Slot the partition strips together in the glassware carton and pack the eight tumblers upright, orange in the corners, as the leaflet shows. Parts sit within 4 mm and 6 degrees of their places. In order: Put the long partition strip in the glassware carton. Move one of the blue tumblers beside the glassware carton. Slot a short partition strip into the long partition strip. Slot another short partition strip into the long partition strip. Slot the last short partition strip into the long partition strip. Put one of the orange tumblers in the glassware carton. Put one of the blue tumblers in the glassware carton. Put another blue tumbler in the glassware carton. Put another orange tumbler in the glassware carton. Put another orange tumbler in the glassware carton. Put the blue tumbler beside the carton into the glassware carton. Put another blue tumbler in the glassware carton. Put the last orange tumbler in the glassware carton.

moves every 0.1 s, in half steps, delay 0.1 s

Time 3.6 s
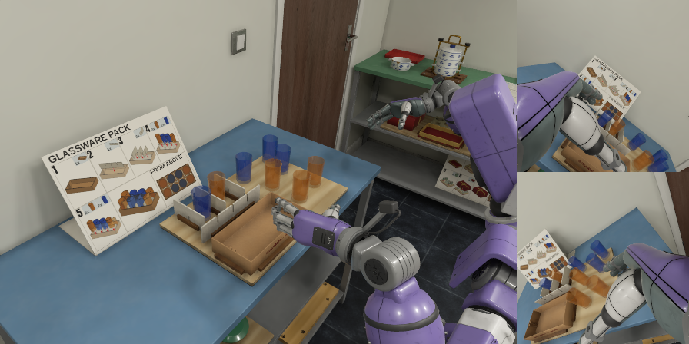C534 R607638529433540438443525578096t515488623i521606624m504606625r487607622e706667533 L528623404501533595600505498096t515512623i521394624m504394625r487393622e578673324

hold
B501501500
B502504501
B505509502
B508514502
B510518502
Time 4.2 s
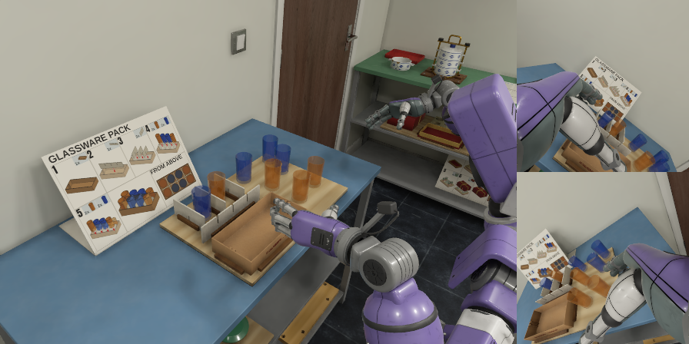C534 R604638528433540438443525578096t515488623i521606624m504606625r487607622e702667532 L526623402500533595600505498096t515512623i521394624m504394625r487393622e574673322

B512522503
B514526504
B516529505
B517532505
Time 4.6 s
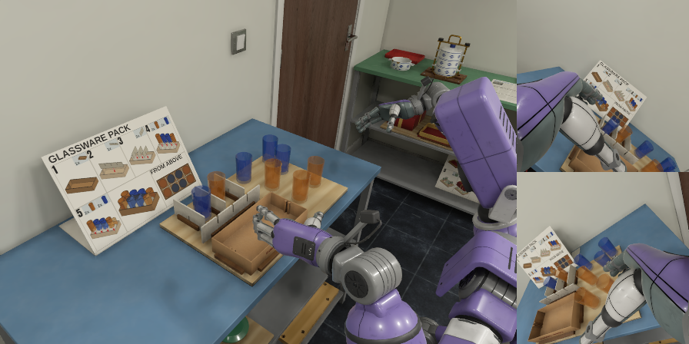C534 R592638522434540437442525577096t515488623i521606624m504606625r487607622e690667526 L516623395499533594600505499096t515512623i521394624m504394625r487393622e564673315

B519534505
B520535506
B520536506
B520538506
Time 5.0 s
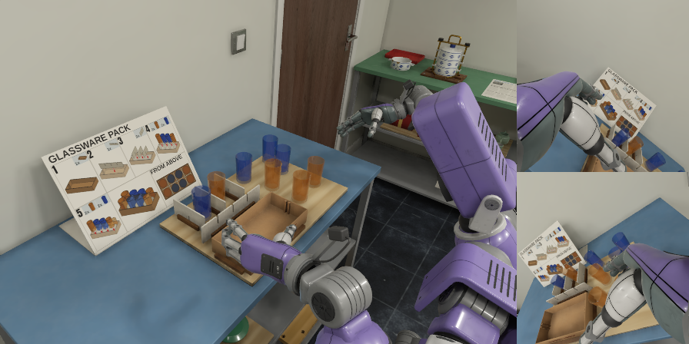C534 R577638513435540436441525577096t515488623i521606624m504606625r487607622e677667521 L503623386498533594600505501096t515512623i521394624m504394625r487393622e554673308

B520538506
B520537506
B520536506
B520535505
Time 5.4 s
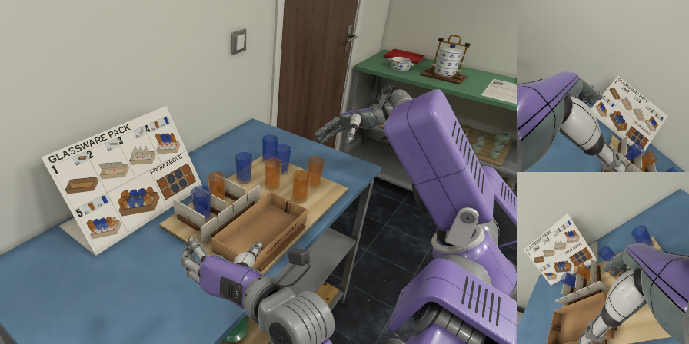C534 R557638502436540435439525575096t515488623i521606624m504606625r487607622e653667510 L485623372496533594600505503096t515512623i521394624m504394625r487393622e536673294

B518532505
B516530505
B515528504
B513523503
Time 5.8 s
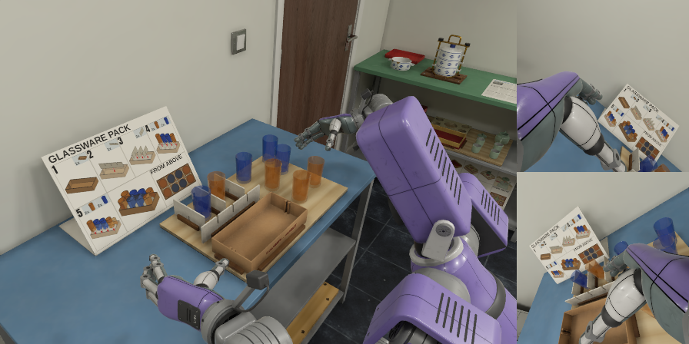C534 R543639493437540434438525574096t515488623i521606624m504606625r487607622e642667504 L472623363495533594600505504096t515512623i521394624m504394625r487393622e527673287

B511520503
B509516503
B507512502
B504506501
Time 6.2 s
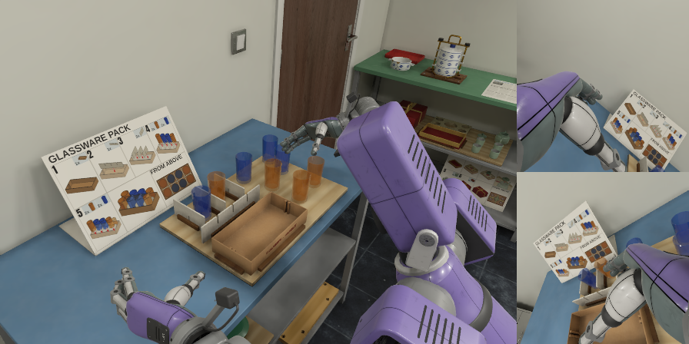C534 R532638487438541433437525574096t515488623i521606624m504606625r487607622e630667498 L463623356494533594600505505096t515512623i521394624m504394625r487393622e518673280

hold
hold
hold
hold
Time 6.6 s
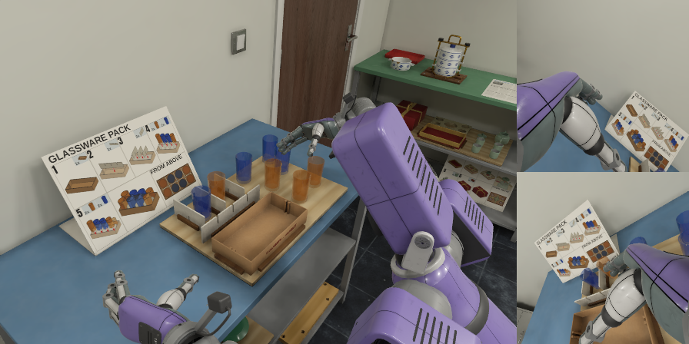C534 R531638487438540433437525574096t515488623i521606624m504606625r487607622e630667498 L462623356494533594600505505096t515512623i521394624m504394625r487393622e517673280

hold
hold
Ri501500500r500489501
Ri502500500m501500500r500458494
Rm502500500r502436467
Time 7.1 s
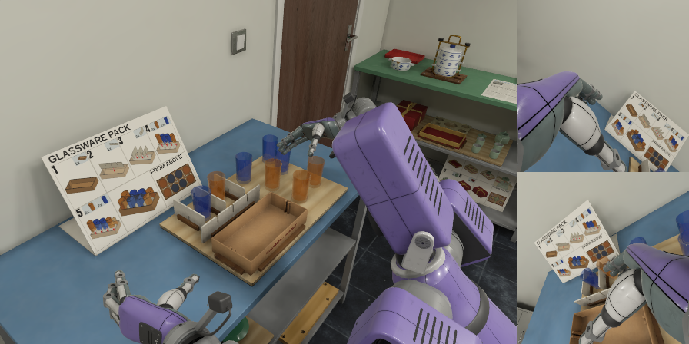C534 R531638486438540433437525574096t515488623i522605624m504606625r487600622e630667498 L462623356494533594600505505096t515512623i521394624m504394625r487393622e517673280

Rm502500500r503448447
Ri501500500r502477457
Rr501496478
Rr500499493
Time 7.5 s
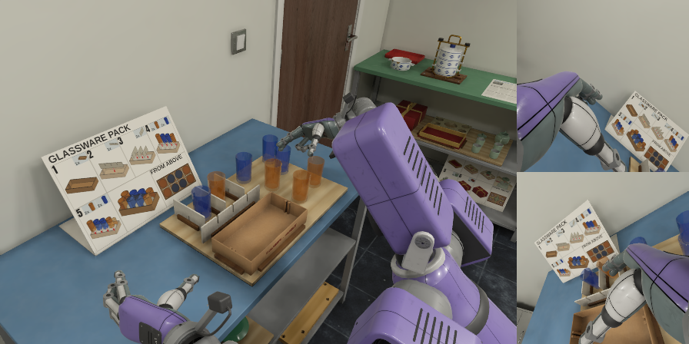C534 R531638486438540433437525574096t515488623i523605624m506606625r490540573e630667498 L462623356494533594600505505096t515512623i521394624m504394625r487393622e517673280

Rr500500495
R500500498
R496496494494500502500r500501498
R492492486488498504500e500500500
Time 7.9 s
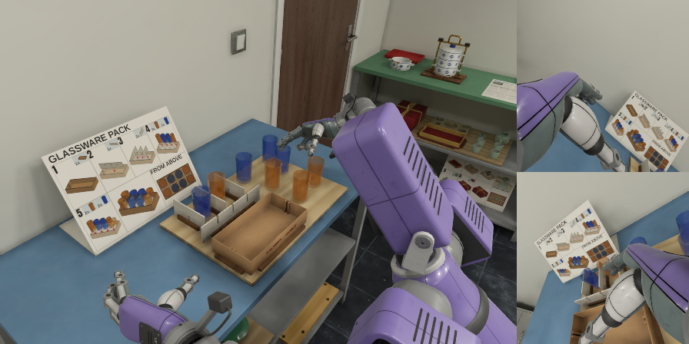C534 R531638486437540433437525574096t515488623i524605624m506606625r490540567e630668498 L462623356494533594600505505096t515512623i521394624m504394625r487393622e517673280

R486488474480496506500e502498500
R482482464470496508500e498498502
R480478456460494510500e496502502
R480474450450494510500e498502500
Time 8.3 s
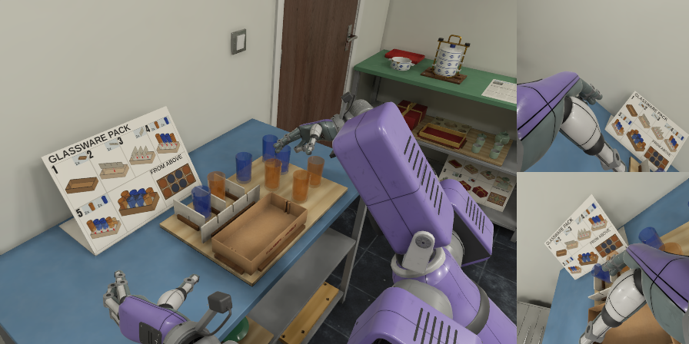C534 R527635479438524425434535566096t515488623i524605624m506606625r490540566e629667498 L462623356494533594600505505096t515512623i521394624m504394625r487393622e517673280

R480466446440492510500e498500500
R480462446430490508500e496498500
R480458450420490504500e496498502
R482456458410490500500e494498500
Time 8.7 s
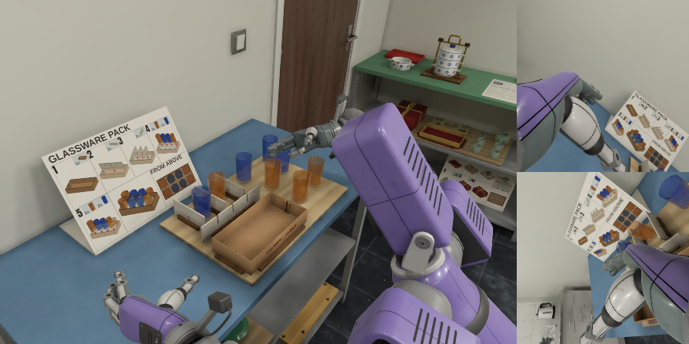C534 R523625467442482420428556540096t515488623i524605624m506606625r490540566e628667499 L462623356494533594600505505096t515512623i521394624m504394625r487393622e517673280

R484456466400488494500e494500500
R482462480392486488500e498498502
R478470496382486484500e494500502
R476478512376486478500e496500502
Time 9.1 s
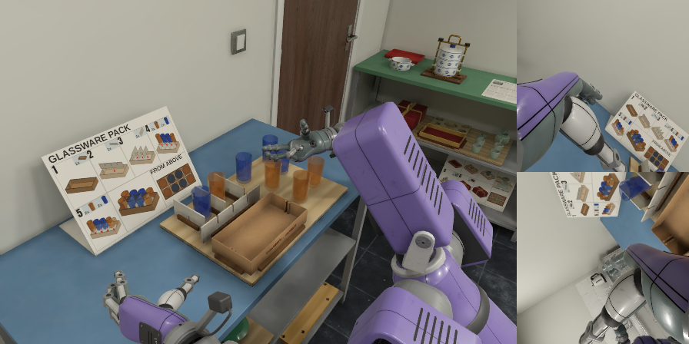C534 R519614462446432450431570481096t515488623i524605624m506606625r490540566e627667499 L462623356494533594600505505096t515512623i521394624m504394625r487393622e517673280

R472492526372486476500
R468510538368486472500
R464524546364488470500
R462536548362490470500
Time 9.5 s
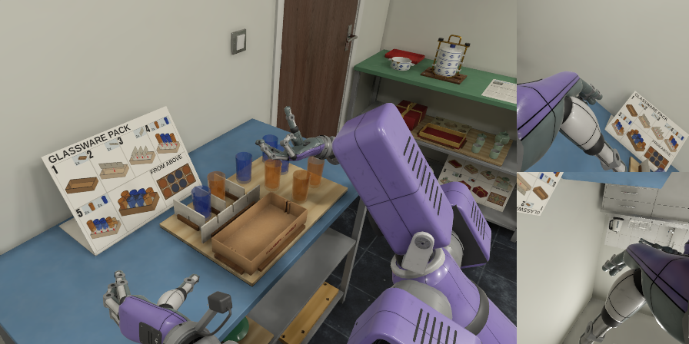C534 R512614472433428519447529421096t515488623i524605624m506606625r490540566e625666499 L462623356494533594600505505096t515512623i521394624m504394625r487393622e517673280

R462544546362492472500e476492506
R464548534366494474500e468482506
R466542520372498474500e460472508
R472538502388502474500e454464506
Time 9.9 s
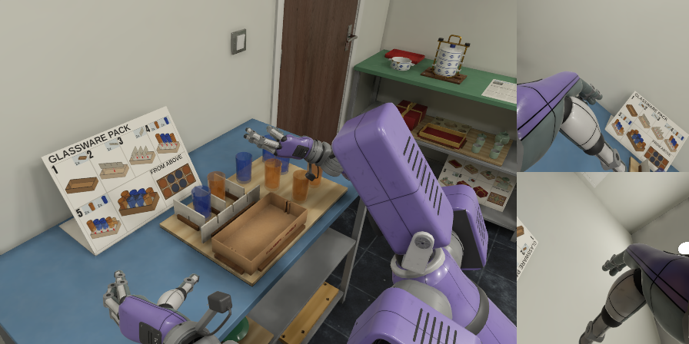C534 R504624481421481559451462422096t515488623i524605624m506606625r490540566e620664500 L462623356494533594600505505096t515512623i521394624m504394625r487393622e517673280

R478536488402504474500e460456506
R488534478416506474500e462454502
R496536474424510470500e462454500
R504538470434514468500e468454500
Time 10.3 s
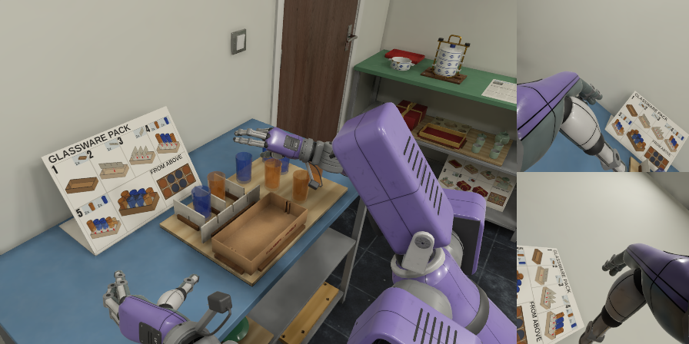C534 R500636478427546550436428473096t515488623i524605624m506606625r490540566e609653501 L462623356494533594600505505096t515512623i521394624m504394625r487393622e517673280

R514536470442518470500e472450496
R522534472450520470500e480448496
R526532476460520472500e484454494 Le500502500
R530528480468522472500e484458492
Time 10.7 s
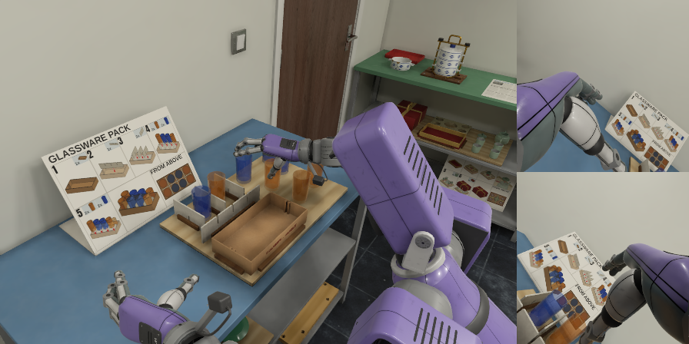C534 R504645472447578532420441511096t515488623i524605624m506606625r490540566e604643500 L462623356494533594600505505096t515512623i521394624m504394625r487393622e517673280

R532522484474522474500e490460494
R530516488480520478500e492466494
R526512490486516484500e496470494
R522510494490514486500e498478496
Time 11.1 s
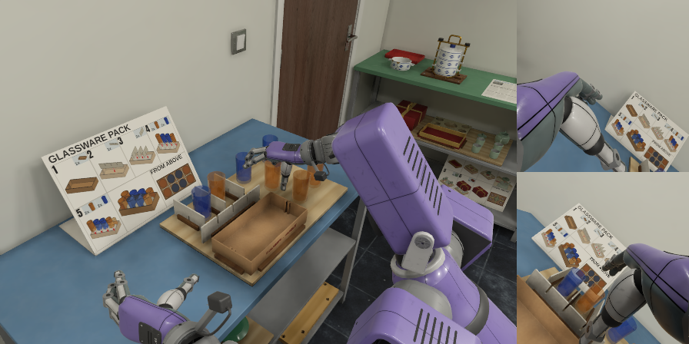C534 R511650468466591523415459533096t515488623i524605624m506606625r490540566e602636499 L462623355494533594600505505096t515512623i521394624m504394625r487393622e517673280

R518506496494510490500e498484496
R510504498496506494500
R504502498
hold
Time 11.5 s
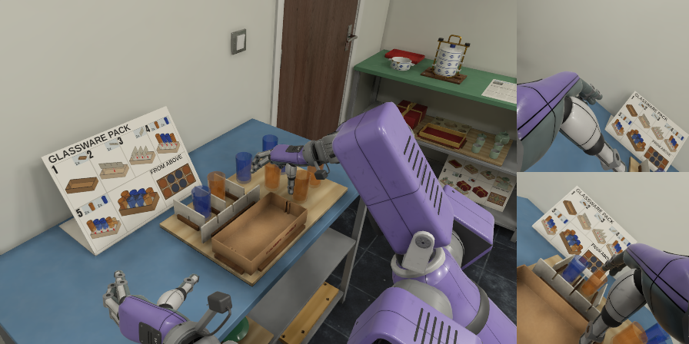C534 R515652467473594521415466541096t515488623i524605624m506606625r490540566e602634498 L462623355494533594600505505096t515512623i521394624m504394625r487393622e517673280

hold
R480510512496504494500t500501500i500496501m500498500
R458520524490510488500t500507501i500490501m500493500
R438532536484514484500t500511501i500486501m500488500
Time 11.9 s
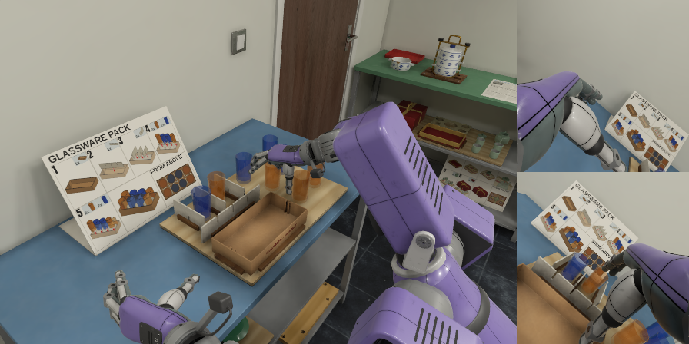C534 R512653469476595519415470543096t515488623i524603625m506605625r490540566e600634498 L462623355494533594600505505096t515512623i521394624m504394625r487393622e517673280

R426538544480516480500t500514501i500488500m500488500e444504488
R422544546480516480500t500512500i500489500m500488500e434506482
R426544544482518480500t500512500i500489500m500488500e436508480
R442544534484514484500t500513500i500489500m500488500e446512482
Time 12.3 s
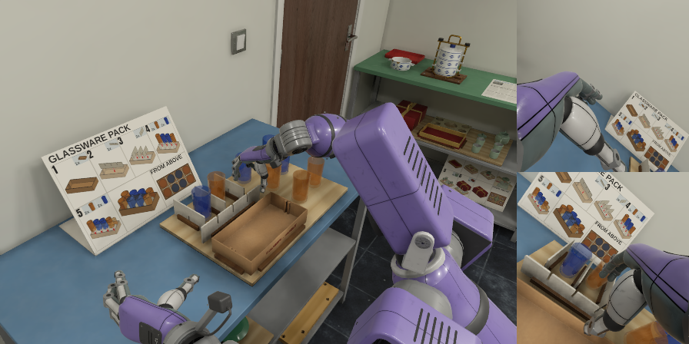C534 R497662478493600507418490556069t515504624i524587626m506590625r490540566e588635495 L462623356494533594600505505096t515512623i521394624m504394625r487393622e517673280

R460538524488510490500t500513500i500489500m500488500e460512486
R480522512t500511500i500488500m500488500
R494508506500502500500t500510500i500488500m500488500
Rt500509500i500494500m500490500
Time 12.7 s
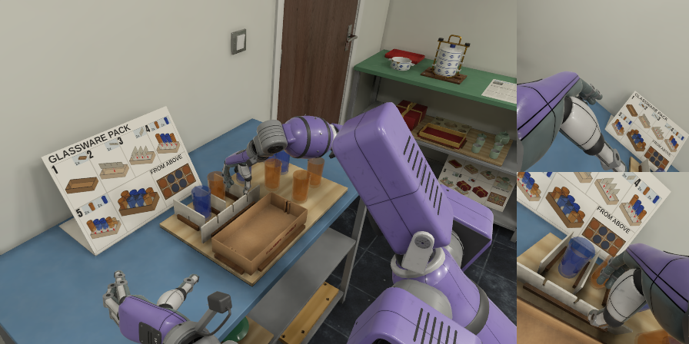C534 R490668482500600500421500562040t515519624i524572626m506575625r490540566e579637492 L462623356494533594600505505096t515512623i521394624m504394625r487393622e517673280

Rt500504500i500496500m500495500
Rt500503500m500497500
Ri500498500
R500518500t500506499i500496499m500496499r500500498
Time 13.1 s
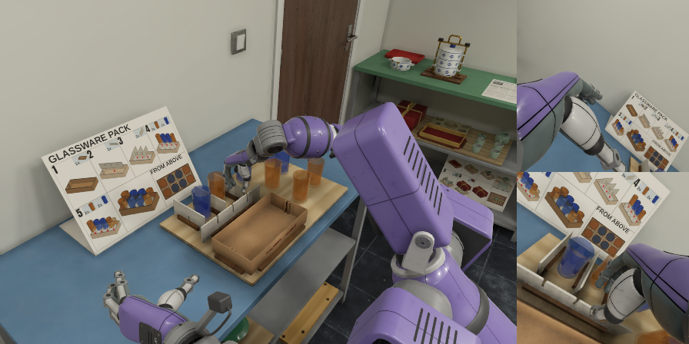C534 R490668482500600500422500562026t515525625i524566626m506567625r490540566e579637492 L462623356494533594600505505096t515512623i521394624m504394625r487393622e517673280

R500546504t500505500i500494500m500495500r501500500
R500564506t500505500m500495500r500500501
R502570506t500503500i500496500m500496500r500500501
R502560504t500504500i500494500m500495500e506520506
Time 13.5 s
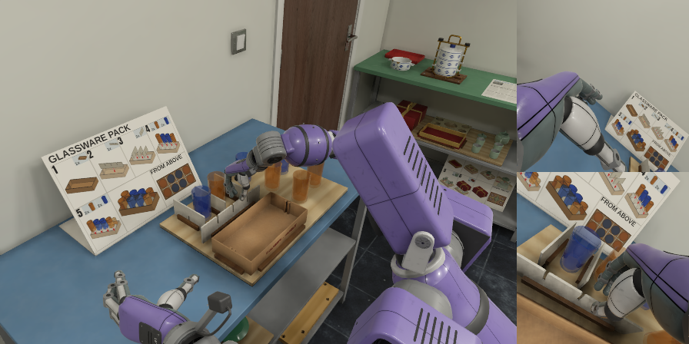C534 R490680483500600500422500562015t515531624i524560626m506562625r490540566e580643494 L462623356494533594600505505096t515512623i521394624m504394625r487393622e517673280

R500542504t500504500i500494500m500495500
R500522502t500504500i500494500m500495500
R500510500500502500500t500504500i500494500m500495500
R500502500t500504500m500495500
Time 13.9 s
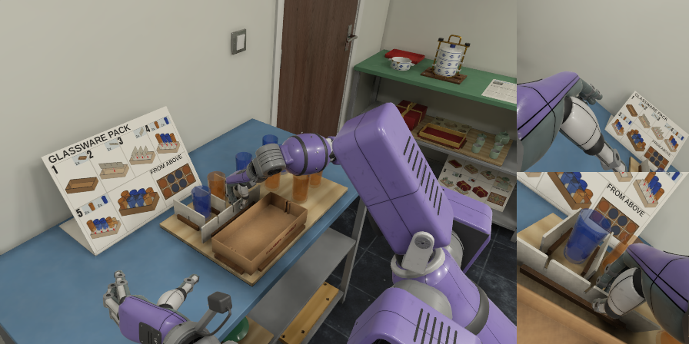C534 R490686483500600500422500562005t515535624i524554626m506556625r490540566e581645494 L462623356494533594600505505096t515512623i521394624m504394625r487393622e517673280

Rt500504500m500495500
Rt500503499i499496498m500499499
Rt500508497i498494498m500498498r500500498
Rt501514495i498492497m500496497r500500497
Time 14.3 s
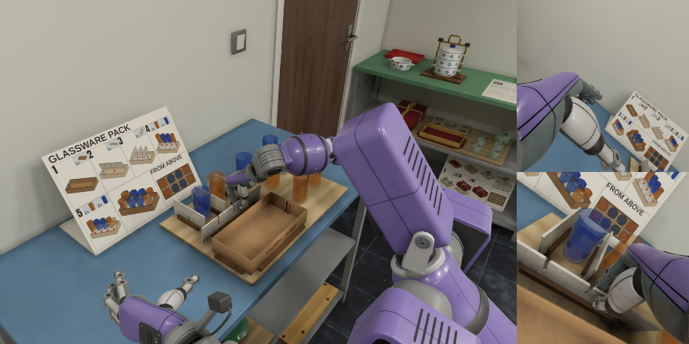C534 R490687483500600500422500563001t515536624i524552626m506553625r490540566e580645494 L462623356494533594600505505096t515512623i521394624m504394625r487393622e517673280

Rt501514495m500495497r500500497
Rt501514495i498491496m500494497r500500497
R500490500r500500497
R500474500r500500497
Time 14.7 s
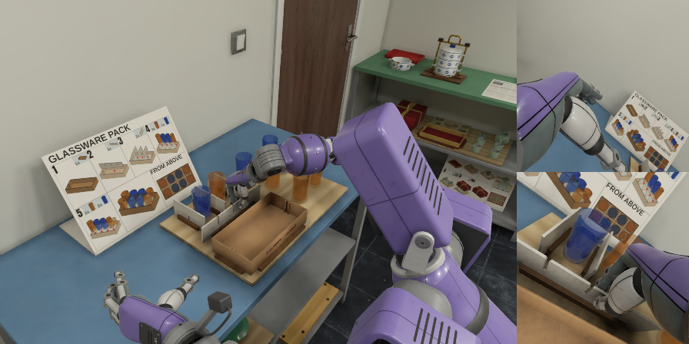C534 R490686483500600500422500563000t515538624i524552626m507552624r490540562e580645494 L462623356494533594600505505096t515512623i521394624m504394625r487393622e517673280

R504448498i497491497m499495498r500500497
R508424494502498502500
R522416482r500501497
R544424466502500502500e524462502
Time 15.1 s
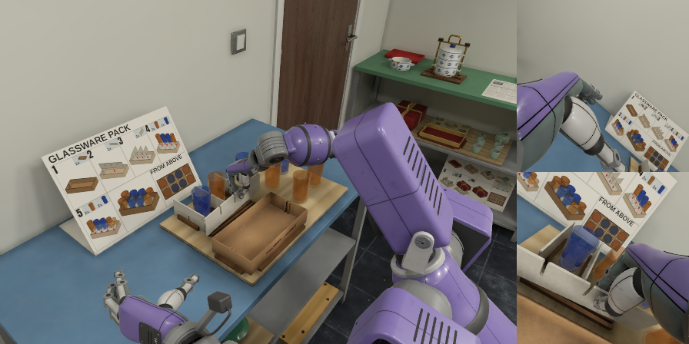C534 R492671482499600501422499562000t515538624i524551626m506553625r490540559e581639494 L462623356494533594600505505096t515512623i521394624m504394625r487393622e517673280

R564450452502500502500e538468508
R576480442504500502500t503514496m499494497r500501499
R574506444502500502500
R566522452500500502500
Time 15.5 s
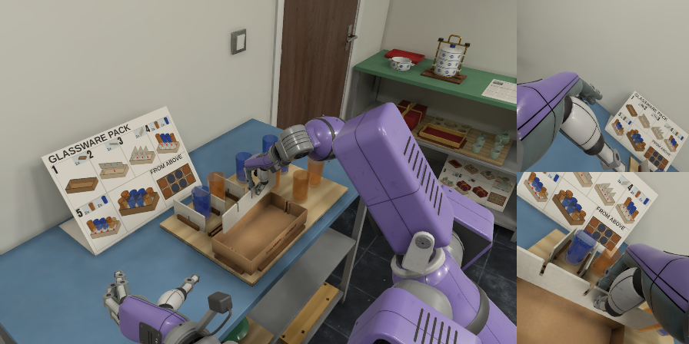C534 R507666470496600503422495562000t515538624i524551626m506553625r490542557e589635496 L462623355494533594600505505096t515512623i521394624m504394625r487393622e517673280

R542522470500500500500r500501499
R518512486
hold
hold
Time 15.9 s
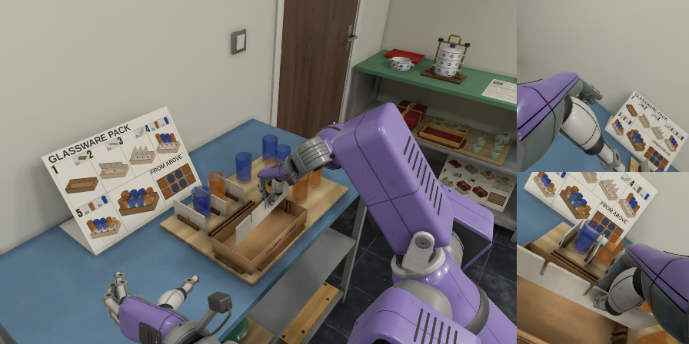C534 R513668466496600504422494562000t515538624i524551626m506553625r490543556e591636497 L462623356494533594600505505096t515512623i521394624m504394625r487393622e517673280

hold
R496506502498508502500
R494514502498514504500
R496520500
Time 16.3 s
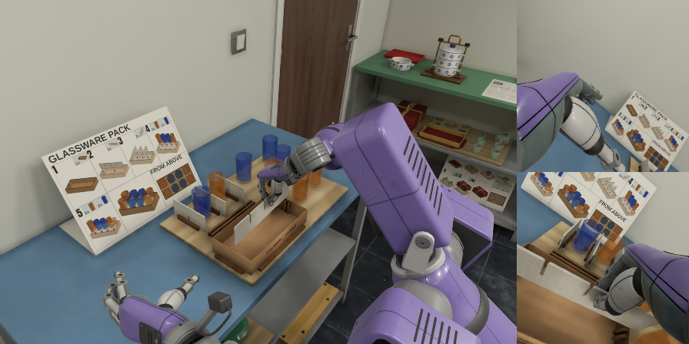C534 R512670466495600503425494566000t515538624i524551626m506553625r490543556e591637497 L462623356494533594600505505096t515512623i521394624m504394625r487393622e517673280

R500520498500504502500
R500512500
hold
hold
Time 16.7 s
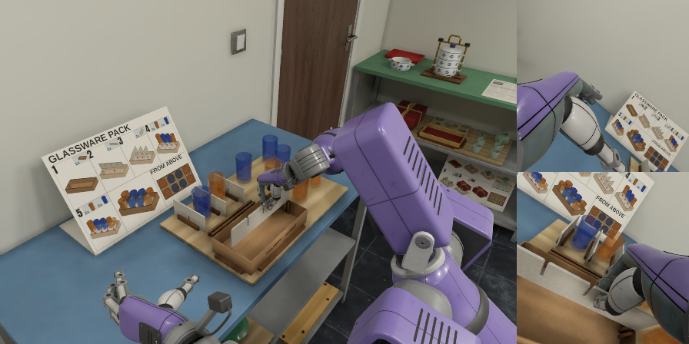C534 R512672466494600503426493567000t515538624i524551626m506553625r490543556e590638497 L462623356494533594600505505096t515512623i521394624m504394625r487393622e517673280

hold
R500502500
R502506500
R502512500
R500516500
R500512500
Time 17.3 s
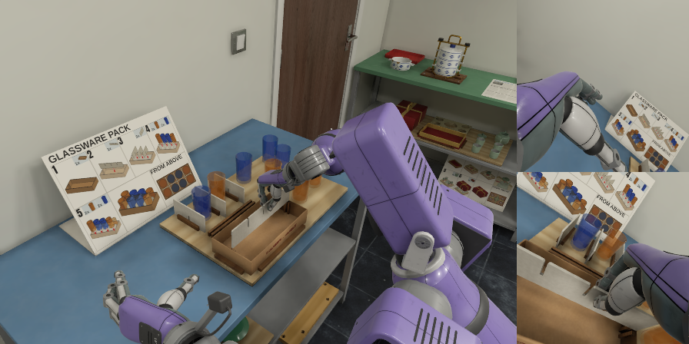C534 R512674466494600503426494567000t515538624i524551626m506553625r490543556e590639497 L462623356494533594600505505096t515512623i521394624m504394625r487393622e517673280

R500506500
hold
hold
R500506498
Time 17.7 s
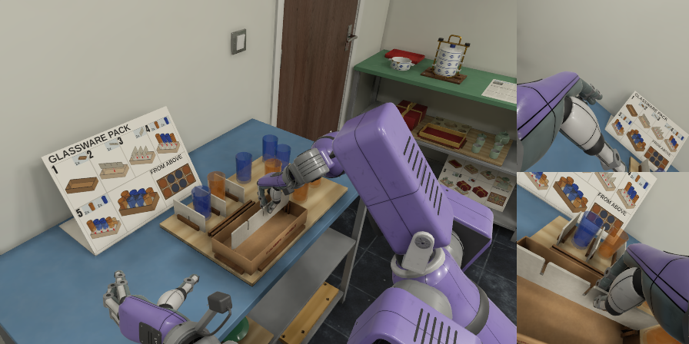C534 R512675466494600503426493567000t515538624i524551626m506553625r490543556e590640497 L462623356494533594600505505096t515512623i521394624m504394625r487393622e517673280

R500514498e502498500
R498522500
R500526500
R500532500
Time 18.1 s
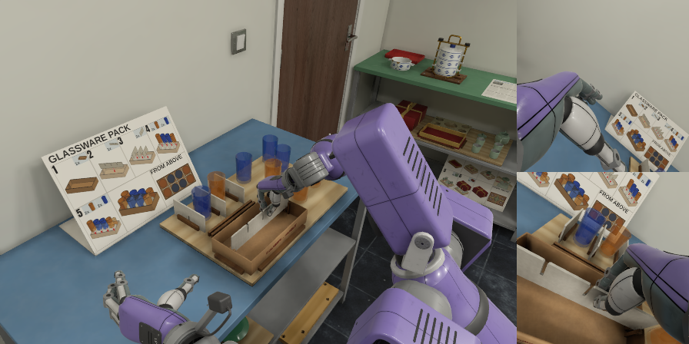C534 R512680466494600503426494567000t515538624i524551626m506553625r490543556e590641497 L462623356494533594600505505096t515512623i521394624m504394625r487393622e517673280

R500530500
R500524500
R500518500
R500510500
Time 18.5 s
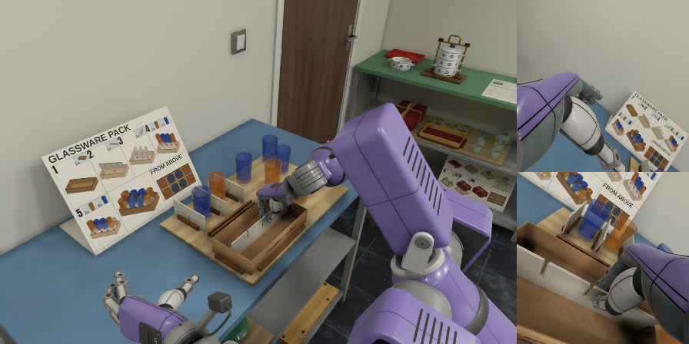C534 R512685466494600503426494567000t515538624i524551626m506553625r490543556e590644498 L462623356494533594600505505096t515512623i521394624m504394625r487393622e517673280

hold
hold
Rt502511496i498493497m500496498
R500498500t501504499i499498499m500499499
Rt500499500i500501500m500501500
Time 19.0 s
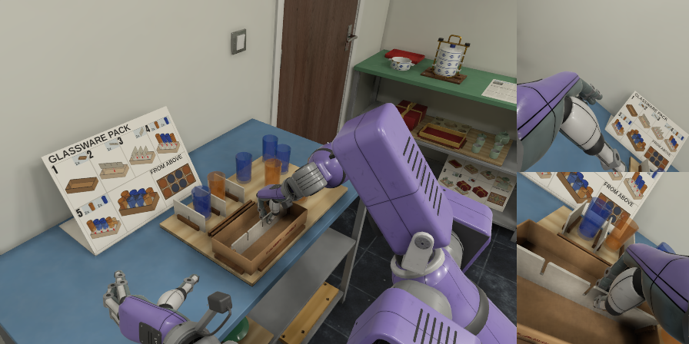C534 R512686466494600503426494567000t515538624i524552626m506553625r490543556e590644498 L462623356494533594600505505096t515512623i521394624m504394625r487393622e517673280

Ri500501500m500501500
Rt500498500i500501500m500502500
Rt500498500i500502500m500502500
Rt500494500i499507500m500505500r500499502
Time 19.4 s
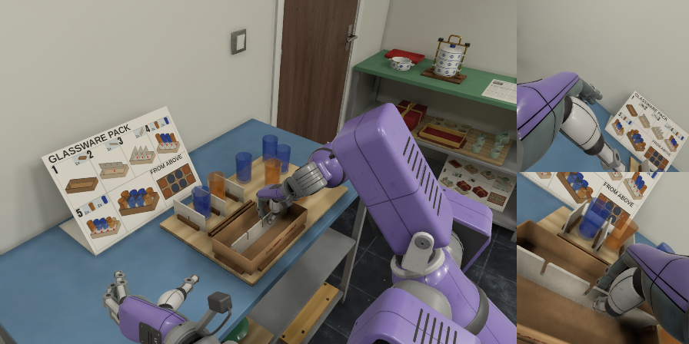C534 R512685466494600503426494567004t515536625i524553626m506555625r490543556e590644498 L462623356494533594600505505096t515512623i521394624m504394625r487393622e517673280

Rt500491500i500515501m500509500r500499505
Rt500494500i500512500r500499505
R500494500t500501500i500502499m500502500r500499506
R500476500500494500500t500499500i500501499m500503500r500499505
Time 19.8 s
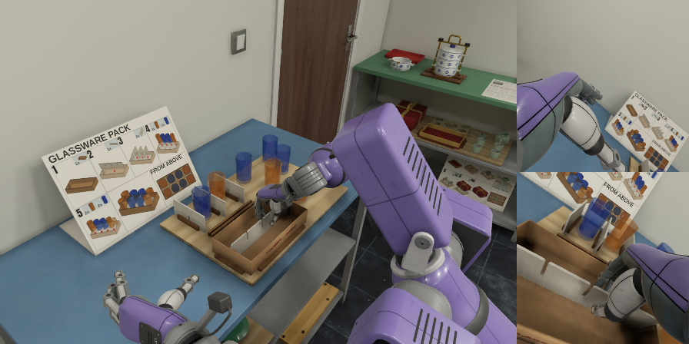C534 R512685466494600503426494567021t515529625i524566626m506564625r490541561e590644498 L462623356494533594600505505096t515512623i521394624m504394625r487393622e517673280

R498462500504486498500r500499504
R496458500506476498500r500499503
R488462500508468500500
R478470500508464500500r500500501e510486500
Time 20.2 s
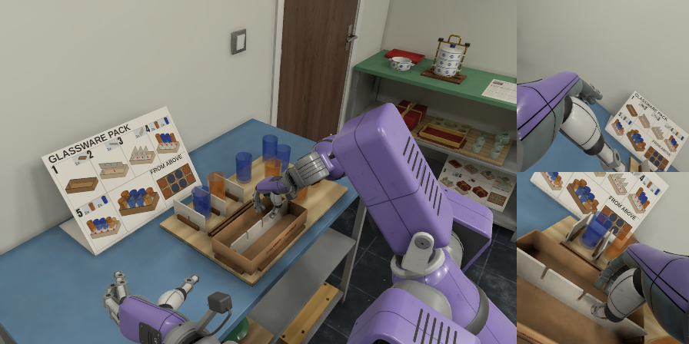C534 R511677466494600506416492554023t514528625i524566626m506566625r490540566e592641498 L462623355494533594600505505096t515512623i521394624m504394625r487393622e517673280

R468476500510464500500
R462482500510464500500
R462488500508466500500
R462488500508466500500
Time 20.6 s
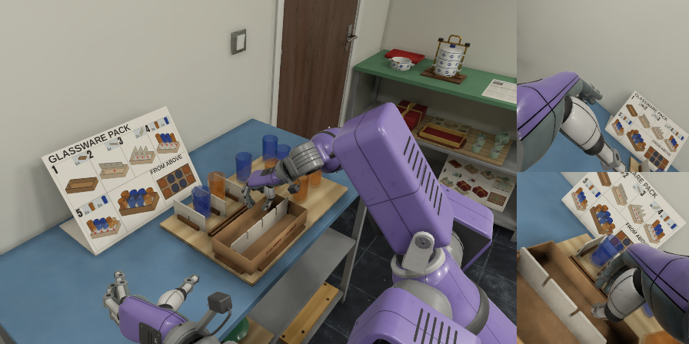C534 R504673466493599511406490532023t514528625i524566626m506566625r490540566e592639498 L462623355494533594600505505096t515512623i521394624m504394625r487393622e517673280

R460490500508464500500
R460492500508464500500
R462492500508466500500
R460492500510466500500
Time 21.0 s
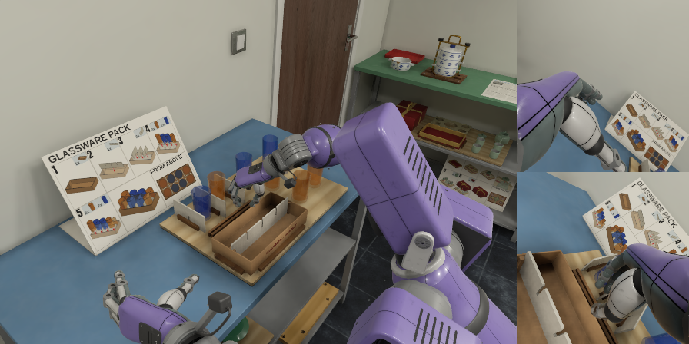C534 R494670467490598515401489502023t514528625i524566626m506566625r490540566e587640496 L462623356494533594600505505096t515512623i521394624m504394625r487393622e517673280

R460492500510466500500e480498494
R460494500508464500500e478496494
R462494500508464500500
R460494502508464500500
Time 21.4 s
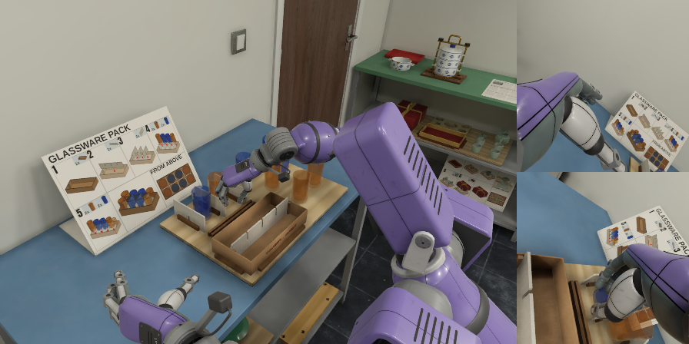C534 R486669467486597518403490478023t514528625i524566626m506566625r490540566e583640495 L462623356494533594600505505096t515512623i521394624m504394625r487393622e517673280

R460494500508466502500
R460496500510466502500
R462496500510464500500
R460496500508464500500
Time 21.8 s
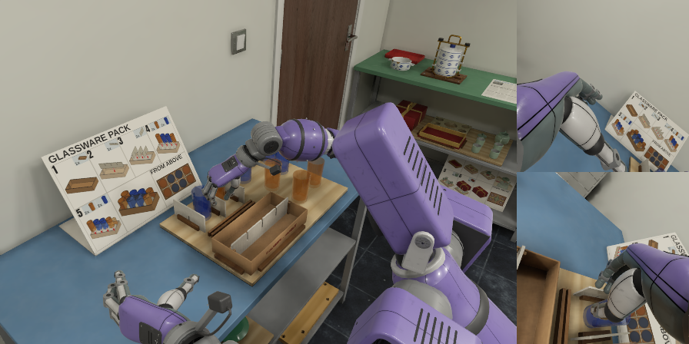C534 R476668467480596521414493450023t514528625i524566626m506566625r490540566e574641491 L462623356494533594600505505096t515512623i521394624m504394625r487393622e517673280

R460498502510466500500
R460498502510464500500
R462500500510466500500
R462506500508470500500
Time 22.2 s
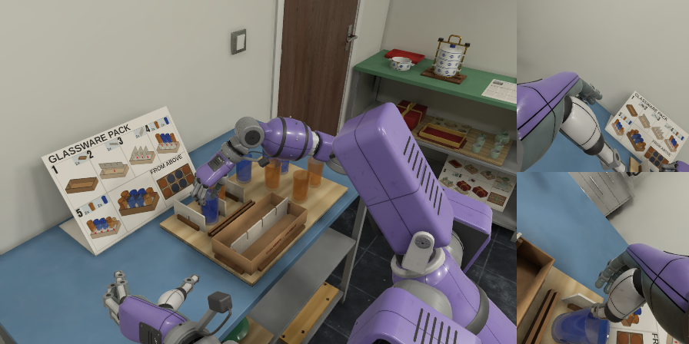C534 R467667467475595521430498429023t514528625i524566626m506566625r490540566e564642484 L462623356494533594600505505096t515512623i521394624m504394625r487393622e517673280

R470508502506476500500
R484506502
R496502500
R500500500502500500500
